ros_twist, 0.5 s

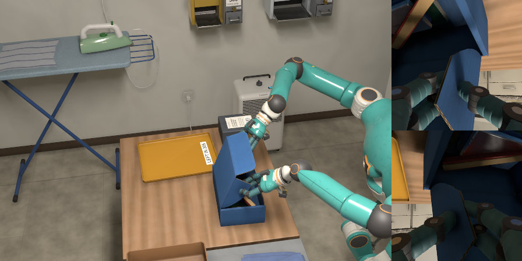R 642 -119 956, 72 33 -62, -38 93 6, 0, tips 0 -9 145, 12 12 148, -12 4 145. L 655 84 959, 69 -40 -61, 47 88 -4, 0, tips 0 9 145, 12 -12 148, -12 -4 146. Base. Camera 930 1322 2197, -8 -79 -61, -99 13 -4

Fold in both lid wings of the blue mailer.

right_twist: {linear: {x: -0.036, y: -0.014, z: -0.046}, angular: {x: -0.03, y: -0.08, z: -0.01}}
right_gripper: {position: 0.000}
right_thumb: {thumb_x: 0.000, thumb_y: 0.000, thumb_z: 0.000}
right_index: {index_x: 0.000, index_y: -0.002, index_z: -0.001}
right_middle: {middle_x: 0.000, middle_y: 0.000, middle_z: 0.000}
left_twist: {linear: {x: -0.034, y: 0.018, z: -0.046}, angular: {x: 0.00, y: -0.08, z: 0.01}}
left_gripper: {position: 0.000}
left_thumb: {thumb_x: 0.000, thumb_y: 0.000, thumb_z: 0.000}
left_index: {index_x: 0.000, index_y: 0.003, index_z: -0.002}
left_middle: {middle_x: 0.000, middle_y: -0.003, middle_z: 0.001}
cmd_vel: {linear: {x: 0.000, y: 0.000}, angular: {z: 0.000}}
